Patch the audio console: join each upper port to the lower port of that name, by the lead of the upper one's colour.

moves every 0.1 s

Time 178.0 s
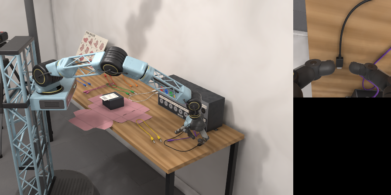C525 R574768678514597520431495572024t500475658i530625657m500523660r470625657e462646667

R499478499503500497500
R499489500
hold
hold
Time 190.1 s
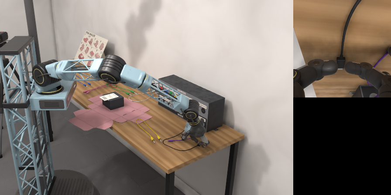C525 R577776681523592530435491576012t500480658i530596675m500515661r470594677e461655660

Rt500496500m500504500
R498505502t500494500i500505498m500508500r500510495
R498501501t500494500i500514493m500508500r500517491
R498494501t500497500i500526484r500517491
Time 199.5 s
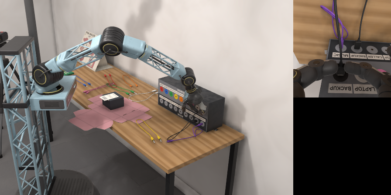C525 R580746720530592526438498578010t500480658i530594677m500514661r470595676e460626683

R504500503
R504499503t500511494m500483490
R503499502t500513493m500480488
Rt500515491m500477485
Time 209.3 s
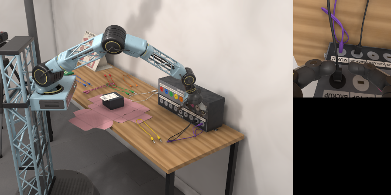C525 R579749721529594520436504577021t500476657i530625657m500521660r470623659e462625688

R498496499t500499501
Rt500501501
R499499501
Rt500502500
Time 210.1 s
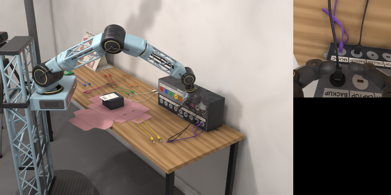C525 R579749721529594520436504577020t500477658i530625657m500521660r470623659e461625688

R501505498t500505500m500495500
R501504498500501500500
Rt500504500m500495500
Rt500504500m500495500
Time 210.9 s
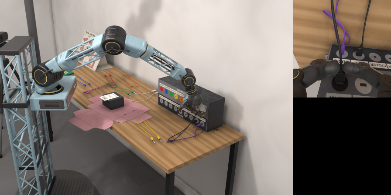C525 R579750720529594519437503577003t500484658i530625657m500510660r470622659e462626688

R500498502m500495500
R499497504t500504498i500499501m500495497r500502498
R500496505t500511495i500495504m500487491r500499501
R501497506t500516491i500493506m500479485r500496504
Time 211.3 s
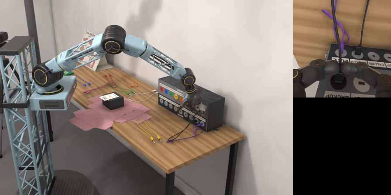C525 R579750721529594519437503577000t500484657i530624658m500507660r470621660e462625688

R504499505t500519488i500493506m500474479r500493506
R505500505t500519488i500492506m500472479r500491507
R505500505t500518489i500492506r500492506
R505499505i500492506m500473480r500493505
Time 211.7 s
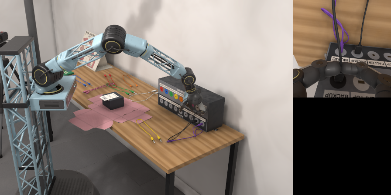C525 R579749721529594519437503578000t500486656i530615665m500507659r470614666e462625689

R505499505i500492505
Ri500492505r500497502
hold
Ri500494504r500498501
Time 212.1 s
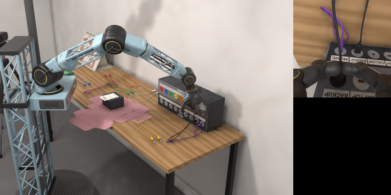C525 R580749722529594519437503578000t500486656i530605671m500507659r470608670e462626689

hold
R504500504i500496502r500497501
R505500505i500499500r500496502
R506500505m500472480r500495503
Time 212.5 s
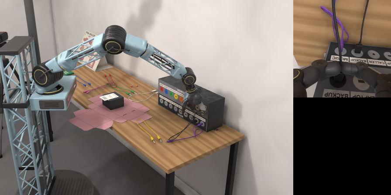C525 R580749722529594519437503578000t500486656i530600674m500507659r470604672e462626689

R507500506i500499500r500494503
Ri500497501
hold
Ri500496502r500497501
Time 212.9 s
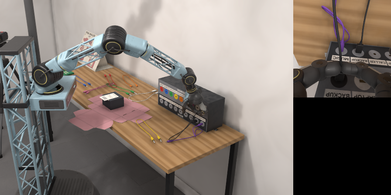C525 R581749721529594519437503578000t500486656i530598675m500507659r470599675e463626689

hold
Ri500497501r500497501
R504500505
R502500503m500473481
R501500502t500512493i500508496m500481487r500507497
R500500501t500500499i500520489m500499497r500520489
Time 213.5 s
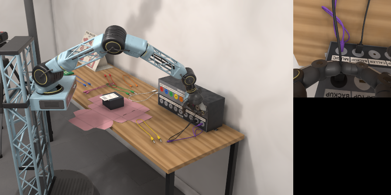C525 R580749721529594520437503578000t500486656i530594676m500507659r470595676e462626689

R500500501t500492502i500520489m500512501r500522486
Rt500491502i500520487m500514501r500520486
Rt500491502i500514489m500514502r500514489
R500500499t500493501m500506501
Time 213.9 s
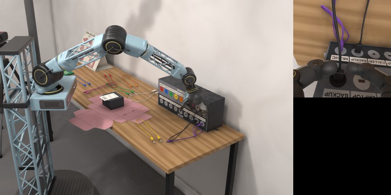C525 R580749722529594520437503577015t500480658i530618663m500518659r470619662e462626689

R500499497t500497500
R499498497t500501500i500505496m500499500
R498497498
R497496499i500504496
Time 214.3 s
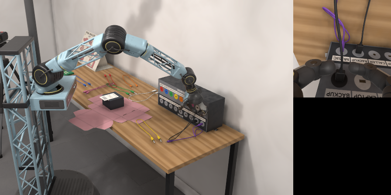C525 R580749721529594519437504577022t500476658i530623659m500521660r470624657e462625688

R498497501i500501499
hold
hold
hold
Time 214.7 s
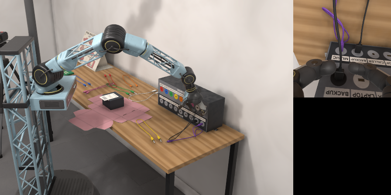C525 R579748721529594519437504577020t500477658i530625657m500521660r470624657e461625688

R499497499
R498494498
R494490497500502500500
R489488496500504500500
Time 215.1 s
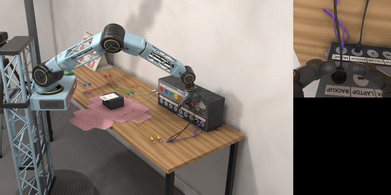C525 R578746720529594519438503578020t500477658i530625657m500521660r470624657e460623688

R482488495500507500500
R476489494500511500500
R471492494500515500500
R468495494500517501500
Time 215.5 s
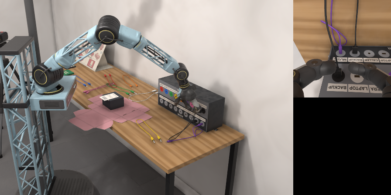C525 R570742718532594515450504586020t500477658i530625657m500521660r470624657e453612691

R466498495500518501500
R467498494500518501500t500499500m500501500
R469499495500518501500
R473501495500519501500
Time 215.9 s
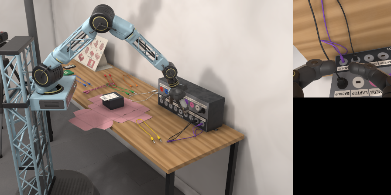C525 R556741715534594507474503596021t500477658i530625657m500521660r470625657e446600700

R477505496500519501500
R481507497500519501500
R484508496500518501500
R486509496500518502500
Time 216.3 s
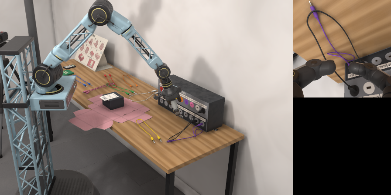C525 R548744713534594498501502600022t500476658i530625657m500522660r470625657e444595712

R486509496501519502500
R487509497501519501500
R486509497501518500500
R487509497500518501500
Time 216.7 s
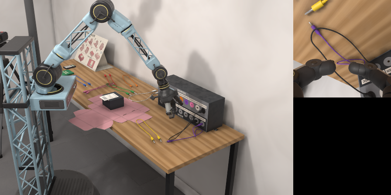C525 R542747711531595491527500596022t500476658i530625657m500522660r470625657e445594722

R486510496500519501500e504502531
R487510497501519501500e504503529
R486510497501518500500
R486510496501518500500
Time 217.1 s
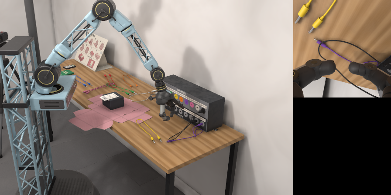C525 R536751710527595485552499586022t500476658i530625657m500522660r470625657e446595733

R486510496501518501500
R487510496501519501500
R487510496501519500500
R487510497501518500500
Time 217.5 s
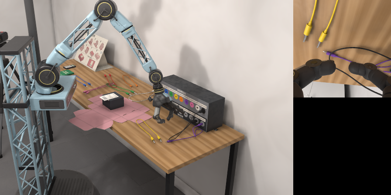C525 R531755708523595481570498571022t500476658i530625657m500522660r470625657e447598741

R486509497501518500500
R486510496501518500500
R486510496501519500500
R487509496501518500500
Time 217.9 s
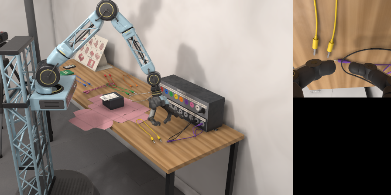C525 R525760706517596477588496547022t500476658i530625657m500522660r470625657e449600748

R488508497501516500500
R490507497501514499500
R493505498500510499500
R495503499500506500500
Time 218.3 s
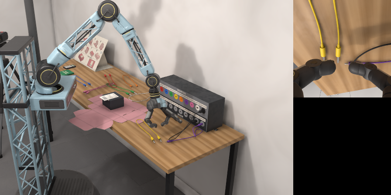C525 R521763705513596475596494528022t500476658i530625657m500522660r470625657e450602752

R497502500
hold
R500500499500500500500
hold
R500500500
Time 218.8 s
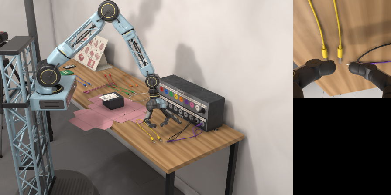C525 R520763705512596475596495526022t500476658i530625657m500522660r470625657e450603752

R500505499500502502500
R501510497499503504500
R502519495498504506500
R502524494498505507500
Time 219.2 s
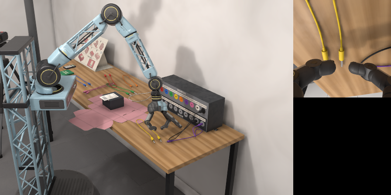C525 R520767703507596473597500523022t500476658i530625657m500522660r470625657e454607754

R501527496499504505500
R500524498500502503500
R499518499
R500513499
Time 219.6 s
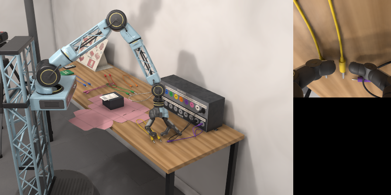C525 R520777702500596472598506519022t500476658i530625657m500522660r470625657e460616754

R501510500
R500507500
hold
Rt500499500i500497503
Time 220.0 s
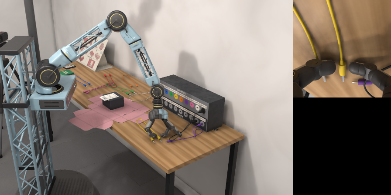C525 R520779702502596473598503519022t500477658i530627655m500522660r470625657e461617753

hold
hold
Ri500496504
Rt500504500i500497502m500496500
Rt500505500i500498502m500495500
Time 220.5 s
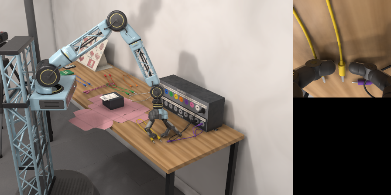C525 R520779702503596473598502519021t500477658i530627655m500521660r470625657e461617753

hold
Rt500504500m500495500
Rt500503500m500495500
Rt500503500m500495500
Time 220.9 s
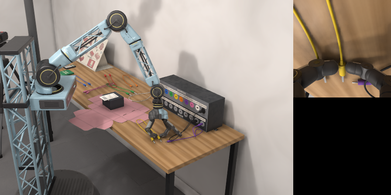C525 R520779702502596473598503519010t500481658i530627655m500515660r470625657e461617753

Rt500503500m500495500
Rt500504500m500499500
Rt500502499i500497503m500495498r500499501
Rt500503498i500495505m500494497r500495504
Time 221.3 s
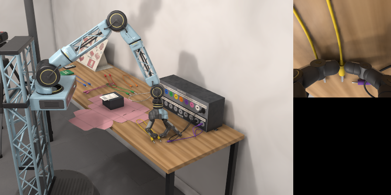C525 R520779702502596473598503519007t500483658i530627655m500514661r470625657e461617753

Ri500493506r500494505
Ri500492507m500493496r500494505
Rt500504498i500492507m500492496r500493506
Rm500491496r500493505
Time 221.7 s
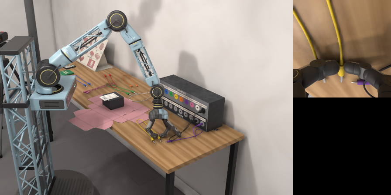C525 R521779702503596473598502519007t500483658i530626655m500513660r470619662e461617753

hold
Rt500505497m500490495
R499504500t500506497m500489494r500495503
hold
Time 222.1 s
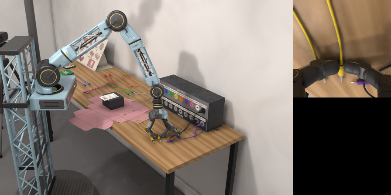C525 R521779702503596473598502519006t500483658i530626656m500513661r470612667e461617753

Rt500507496m500487493r500494504
hold
R499502500t500508496m500486492r500495503
R499500500
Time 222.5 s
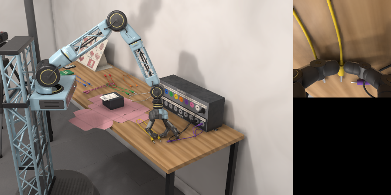C525 R521779702503596473598502519006t500483658i530626656m500513661r470606670e461617753

R499496500t500509495m500484491r500496502
R499491500t500510495r500496502e497499510
R499485500t500510494i500493506m500483490r500496502e494495509
R499479501i500492506m500484490r500495502e491489506
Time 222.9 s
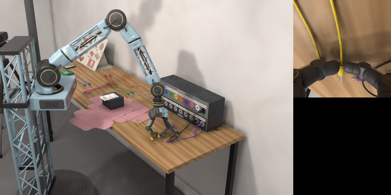C525 R520776702501596473598504519006t500483658i530620661m500513661r470602673e460615755

R500478500t500507497i500492506m500489494r500494503e490487502
R500483500t500506497i500492506m500490495
R500491500i500492505
Ri500492505r500498501
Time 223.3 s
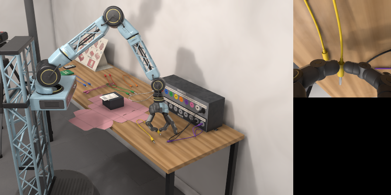C525 R520769702501596472598505519006t500483659i530612667m500512661r470596676e456611755

Ri500492505
Ri500492505
R500499500
R500498501500499500500
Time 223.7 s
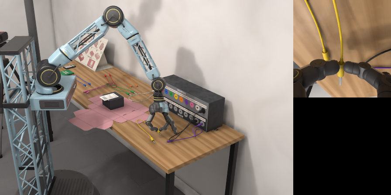C525 R520768702500596472598505519006t500483659i530602673m500512661r470595676e456611755

R500496503500497500500
R500494507500494500500
R500490511500490500500
R500487514500486500500
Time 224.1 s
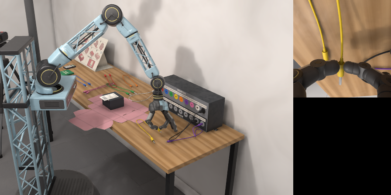C525 R520766705503596472596505527006t500483659i530600675m500512661r470595676e454608756

R501484517500484500500m500490494
R502484518500482500500t500507495m500488493
R503487516500482500500t500508495m500486492
R505492514500482500500t500510494m500485491
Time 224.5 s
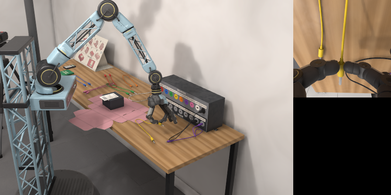C525 R521760712509596474586505550006t500483658i530600675m500512661r470595676e448602755

R506496511500482500500m500483490
R508498510500482500500t500512493m500482489
R508500509500482500500
R509501509500481500500
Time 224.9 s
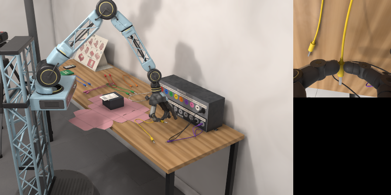C525 R524759716515596476573506568006t500483659i530600675m500512661r470595676e447599751

R508502508500481500500
R509501508500482499500
R509501508501482499500
R509501508501482500500
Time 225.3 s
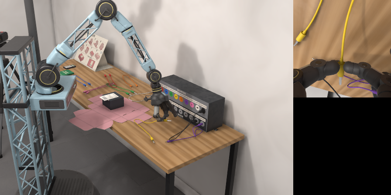C525 R528759720522596482550505587006t500483659i530600675m500512661r470595676e447598745

R509502507500482500500
R509502508500482500500
R508502509500481500500
R508501508501481500500
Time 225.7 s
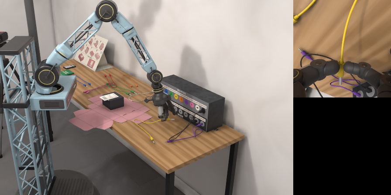C525 R532760724525596488525506597006t500483659i530600675m500512661r470595676e449598737

R508502508501482500500
R509502508501482500500
R509502508500482500500
R509501508500482499500
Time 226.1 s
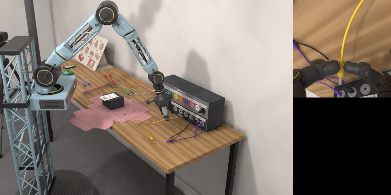C525 R536761727527596495499506600006t500483659i530600675m500512661r470595676e450600728

R508501508501482499500
R508501508501481500500
R509502507501481501500
R512503507500482502500
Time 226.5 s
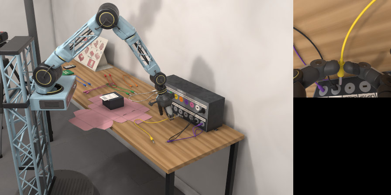C525 R539761731528596502476505597006t500483659i530600675m500512661r470595676e452602717

R515505506500483503500
R520506505500484505500
R524509503500485508500
R525509502500487509500
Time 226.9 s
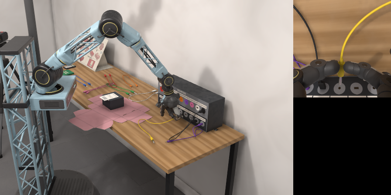C525 R545764733521597507453504588006t500483659i530600675m500512661r470595676e458612705

R523508501500488508500
R518506501500491506500
R512504500499494504500
R507503501499497502500
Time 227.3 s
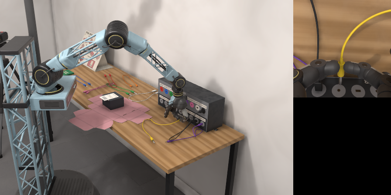C525 R554767734508599509439498579006t500483659i530600675m500512661r470595676e464623701

Rt500509495i500499500m500487493r500499500
Rt500506496m500491495
Ri500499500
Ri500498501
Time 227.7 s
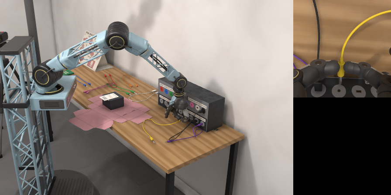C525 R555767734508599508439498579006t500483659i530598675m500512661r470594676e465624701

R502500501499500500500t500507495i500497501m500489494r500501500
R506500504498499501500
R510500507497499501500
R513501509496500501500i500499500
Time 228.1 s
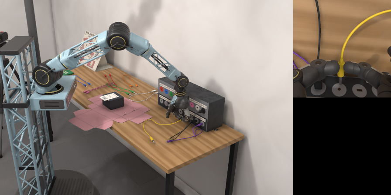C525 R557767735507600507438499578006t500483658i530595676m500512661r470595676e467625704

R512502509496501501500
R510503507497500501500
R507504505
R505504503
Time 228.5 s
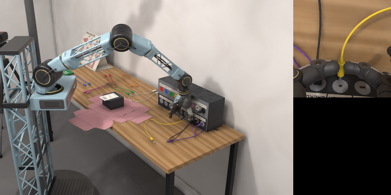C525 R562768738506600502438502578006t500483658i530594676m500512661r470595676e470629709

R503504503
R504502503
R504500503
R504499503
